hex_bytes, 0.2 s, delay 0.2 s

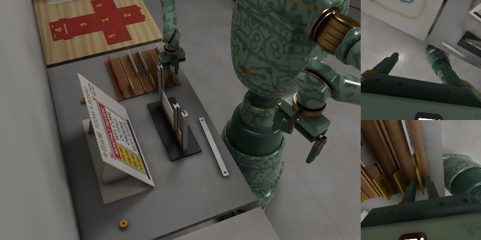R -38 1118 1218, 1 100 0, 93 0 36, 26. L 283 716 525, 0 100 -1, -55 0 84, 110. Base. Camera 1155, 0 77 64, 100 0 0

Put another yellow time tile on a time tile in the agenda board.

8027FE806800800800FFE800800800800800800000800800800
